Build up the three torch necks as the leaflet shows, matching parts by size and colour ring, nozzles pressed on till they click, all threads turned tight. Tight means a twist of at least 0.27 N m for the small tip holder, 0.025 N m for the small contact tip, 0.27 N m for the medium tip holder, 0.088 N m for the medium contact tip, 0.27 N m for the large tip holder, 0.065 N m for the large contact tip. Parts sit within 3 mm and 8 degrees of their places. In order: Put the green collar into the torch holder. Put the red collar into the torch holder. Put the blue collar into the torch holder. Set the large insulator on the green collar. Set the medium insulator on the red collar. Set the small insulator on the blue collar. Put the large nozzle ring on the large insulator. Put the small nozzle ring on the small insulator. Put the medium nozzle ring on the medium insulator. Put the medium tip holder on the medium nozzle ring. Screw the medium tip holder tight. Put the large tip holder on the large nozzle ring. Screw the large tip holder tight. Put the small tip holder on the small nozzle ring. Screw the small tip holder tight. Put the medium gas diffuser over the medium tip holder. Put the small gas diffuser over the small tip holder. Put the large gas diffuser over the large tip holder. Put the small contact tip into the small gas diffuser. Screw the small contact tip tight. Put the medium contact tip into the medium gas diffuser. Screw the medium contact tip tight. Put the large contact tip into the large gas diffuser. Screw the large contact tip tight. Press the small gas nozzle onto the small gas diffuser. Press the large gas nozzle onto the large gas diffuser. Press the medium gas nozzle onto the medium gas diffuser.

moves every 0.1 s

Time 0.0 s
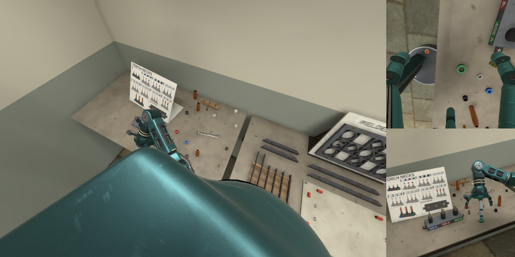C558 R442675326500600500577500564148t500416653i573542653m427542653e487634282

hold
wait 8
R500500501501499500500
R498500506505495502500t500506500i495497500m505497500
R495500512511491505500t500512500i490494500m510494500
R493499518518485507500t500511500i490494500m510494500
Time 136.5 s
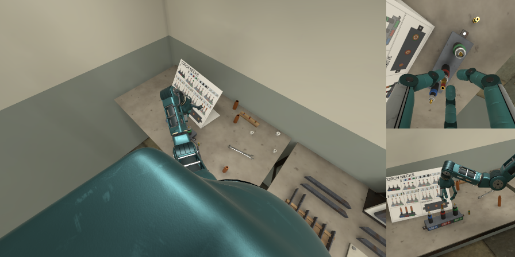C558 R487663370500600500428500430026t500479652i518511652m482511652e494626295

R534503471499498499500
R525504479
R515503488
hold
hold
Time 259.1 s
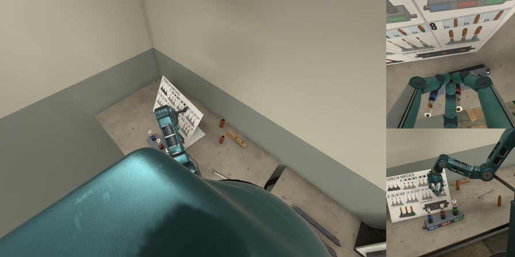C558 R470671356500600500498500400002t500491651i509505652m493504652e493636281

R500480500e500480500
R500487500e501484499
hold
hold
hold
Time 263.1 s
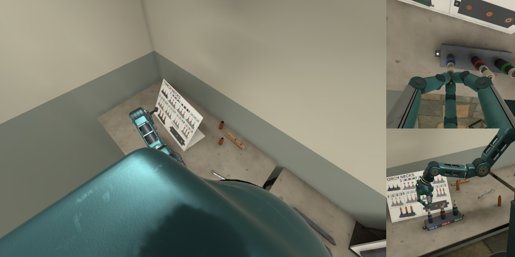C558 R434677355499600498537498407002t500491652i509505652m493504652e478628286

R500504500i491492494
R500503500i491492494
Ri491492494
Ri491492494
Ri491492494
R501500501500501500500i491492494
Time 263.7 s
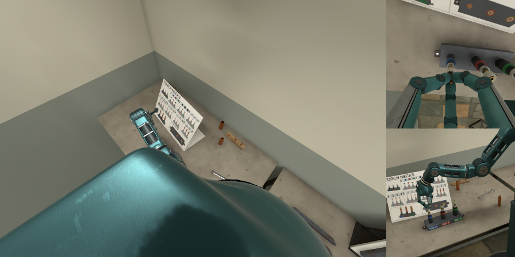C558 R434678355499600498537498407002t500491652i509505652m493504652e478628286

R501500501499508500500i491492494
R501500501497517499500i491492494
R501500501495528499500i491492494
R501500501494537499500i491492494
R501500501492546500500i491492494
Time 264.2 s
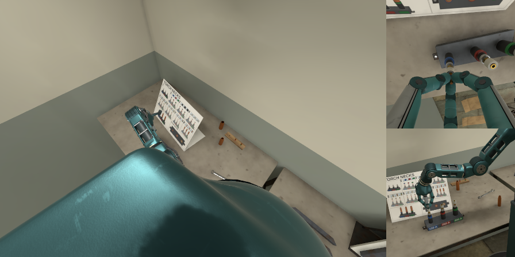C558 R434678355498600492498492400002t500491652i509505652m492504652e474624289

R502500501491553501500i491492494
R502500500491555502500i491492494
R503500499493556503500i491492494
R502500498496556503500i491492494
R501499498499555501500i491492494m511494493
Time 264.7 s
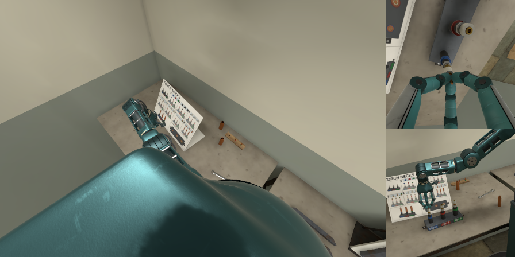C559 R435678354482598487421478442002t500491652i509505652m492504652e469611298

R501499497500555500500i491492494
R500499497500556500500i491492494
R499499498499556500500i491492494
R499499498499555500500i491492494
R499499498500555500500i491492494
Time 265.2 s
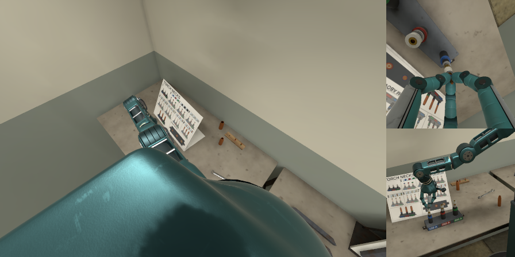C558 R435678354480597509411478539002t500491652i509505652m493504652e467603303

R498499498500556500500i491492494
R498499499500556500500i491492494
R498499500500556500500i491492494
R498499500500556501500i491492494
R498499501500556501500i491492494
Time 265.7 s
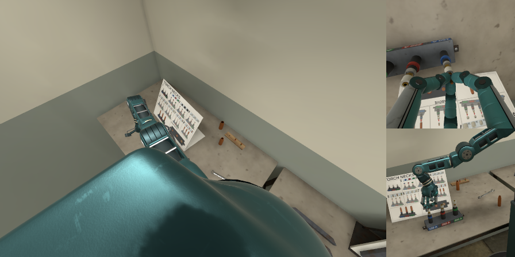C558 R434678354501598522499478598002t500491652i509505652m492504652e469604304

R498499501500556500500i491492494
R498499502501555500500i491492494
R498499502501555500500i491492494
R499499502501556500500i491492494
R499499503501556500500i491492494
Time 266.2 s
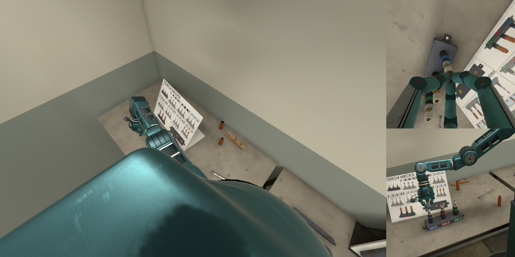C558 R434678354519597513578477558002t500491652i509505652m492504652e472610301

R500499503501556500500t501507496i491492494
R501499503501556500500t501507496i491493494
R501499502501555500500t501507496i491493494
R501499502501551500500i491493494
R501499502501545500500i491493494
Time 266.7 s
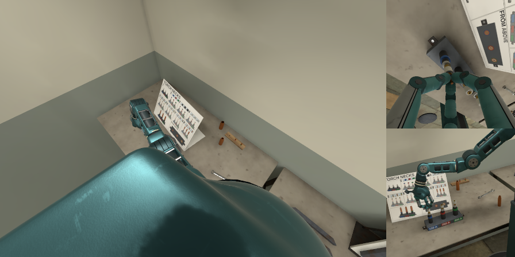C558 R434678354521597490589477461002t500491652i509505652m492504652e474616297

R501499501501527500500i491493494
Ri491493494
R501499500500501499500i491493494
Ri491493494
Ri491493494
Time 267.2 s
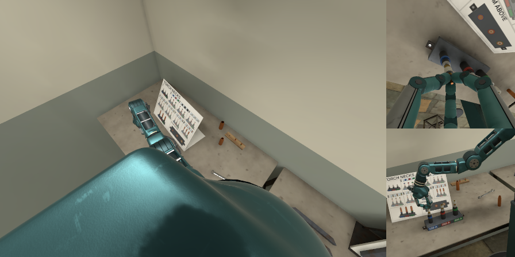C558 R434678355517597485571477434002t500491651i509505652m492504652e473616296

Rt500505498i493494496m509495495
R501499500500499500500t500502499i498498498m503498498
R501499500500498500500t500499500i501500500m499500500
R501499500500493500500t500499500i501501500m499501500
R501500499500485500500t500498500i502501500m499501500
R501500498499467500500t500498500i502501500m499501499
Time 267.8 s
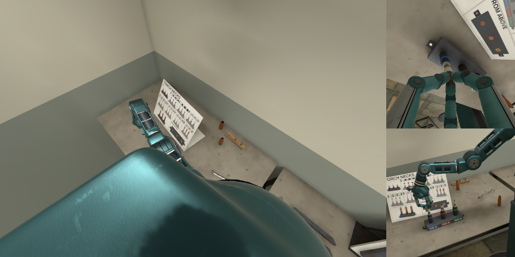C558 R434678355519597488582478447007t500489652i511506652m490506653e473617296

R500501497499450499500t500498500
R499501498500442500500
R500500498500441500500
R501499498499441500500m499501500
R501500498499441500500t500499500m498501500
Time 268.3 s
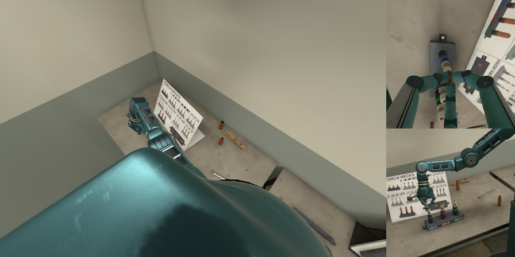C558 R434678354520597511585477547010t500487652i512507652m489507652e473613300

R501500499499441500500
R501500499499441500500t500499500
R501499499500441500500t500499500i501500500
R502500499500441500500
R502500500499441500500
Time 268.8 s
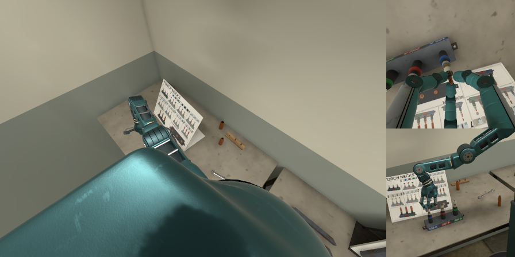C558 R435678354499597523496477597012t500486652i513507652m487507652e470606303

R501499500499441500500
R501499500500441500500
R501500500500441500500
R501500500500442499500
R500500501500442499500
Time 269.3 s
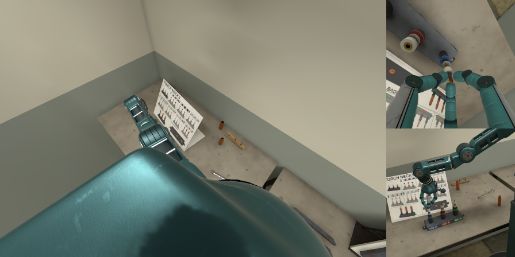C558 R435678354479597509411477541012t500486652i513507652m487507652e467604303

R500500501500441500500
R500500501500441500500
R500501501501441500500
R499500501501441500500
R499500500500441500500
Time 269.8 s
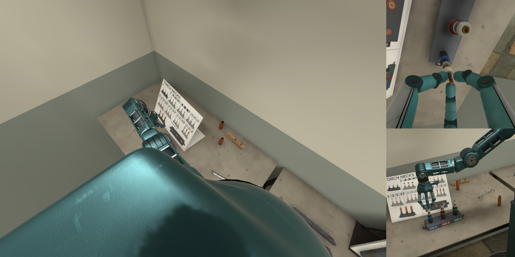C558 R434678355482597485424477439012t500486652i513507652m487507652e469611299

R498500501500441500500
R499500501501441500500
R499500500501442500500t500502500i498499500m502499500
R499500500500447500500t500504500i497498500m504498500
R499500500500454501500
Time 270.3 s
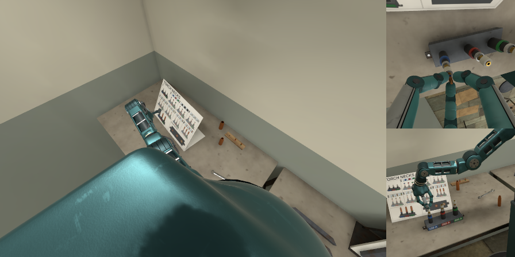C558 R434678355504597477515477404008t500488652i511506652m489506652e471616296

R500500500500470501500t500504500i496498500m504498500
R501500500500487500500t500504500i496498500m504498500
R501500500500502500500t500499500i499500500m501500500
R501500500500516500500t500502498i496498497m505497497
R502501499500535500500t500506497i492495495m509495494
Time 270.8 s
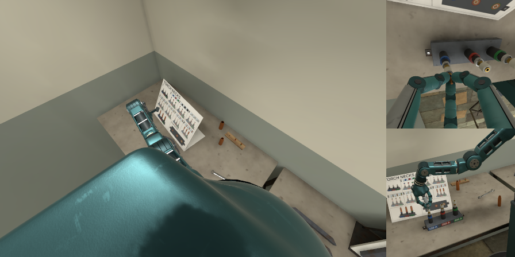C558 R434678355504597478517477404004t500490652i509505652m491505653e472616296

R502500499500551500500t500508496i490494494m511493493
R502500499500558500500t500508496
R502500499500559500500
R501500499500559499500
R501500498500559499500
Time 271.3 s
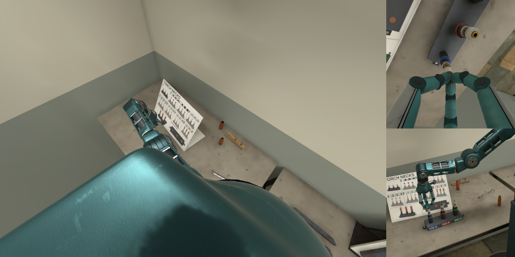C558 R434678355483597484431477432002t500491651i508505652m492505652e469612298

R501499498500559500500
R500500498500559500500
R500500498499559500500
R500499498499559500500
R499499499500559500500
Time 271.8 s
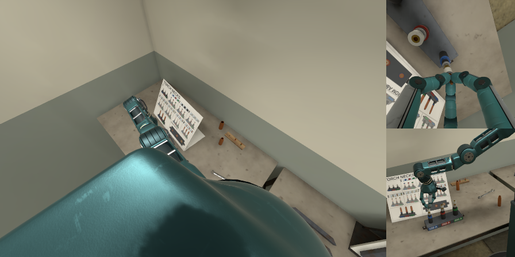C558 R434678354479597510412477542002t500491652i508505652m492505652e467605302

R499500499500559500500
R498500499500559500500
R498499500499559500500
R498500500500559501500
R498500501500560501500
